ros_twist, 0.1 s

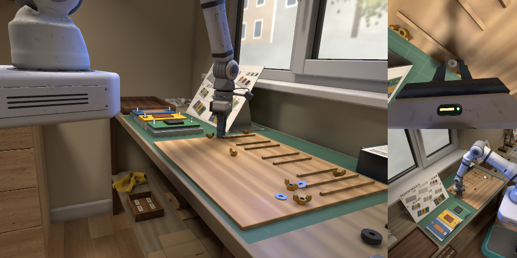R 591 -7 25, 0 0 -100, -87 -50 0, 32. Base. Camera -95 -633 270, 64 73 -24, 76 -65 5

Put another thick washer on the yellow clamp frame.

twist: {linear: {x: 0.001, y: 0.002, z: -0.005}, angular: {x: 0.00, y: 0.00, z: 0.00}}
gripper: {position: 0.032}
cmd_vel: {linear: {x: 0.000, y: 0.000}, angular: {z: 0.00}}
